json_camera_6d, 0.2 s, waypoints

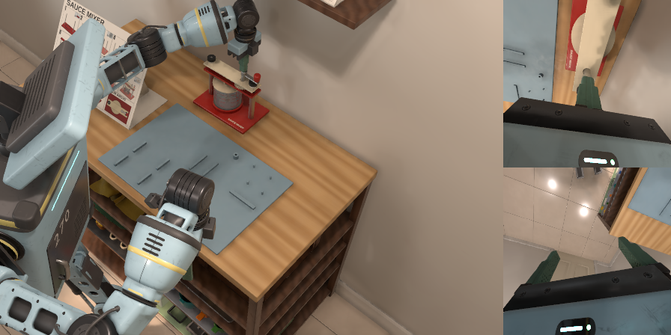R -122 175 1213, -5 63 77, 15 -76 63, 110. L -26 -326 1866, -5 63 77, 63 -58 51, 0. Base. Camera 1450, 5 -63 -77
{"right": {"position": [-0.122, 0.175, 1.213], "rotation": [-0.987, -0.147, 0.060, 0.152, -0.762, 0.629], "gripper": 0.110}, "left": {"position": [-0.026, -0.326, 1.866], "rotation": [-0.774, -0.512, 0.373, 0.631, -0.581, 0.513], "gripper": 0.000}, "base": [0.000, 0.000, 0.000]}

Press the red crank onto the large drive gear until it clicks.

{"right": {"position": [-0.122, 0.175, 1.213], "rotation": [-0.987, -0.147, 0.060, 0.152, -0.762, 0.629], "gripper": 0.110}, "left": {"position": [-0.027, -0.321, 1.872], "rotation": [-0.774, -0.511, 0.373, 0.631, -0.581, 0.514], "gripper": 0.000}, "base": [0.000, 0.000, 0.000]}
